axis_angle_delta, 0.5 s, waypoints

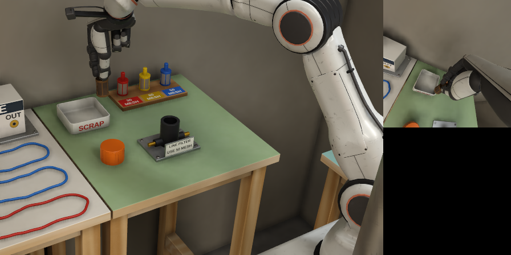R 749 232 165, -2 -1 -100, 97 -23 -2, 0, tips 21 56 176, 34 77 179, 9 72 178, -14 61 79, -31 60 72. Camera -466 824 873, 68 -49 -54, -54 -84 8

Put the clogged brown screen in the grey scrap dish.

position: 3.6 2.6 -4.4; rotation: 0.38 -0.92 0.04 0.8; thumb: 0.1 0.8 -0.2; index: -0.2 -0.5 -0.2; middle: 0.0 -0.3 -0.1; ring: 0.0 0.0 0.0; little: 0.1 0.0 0.0
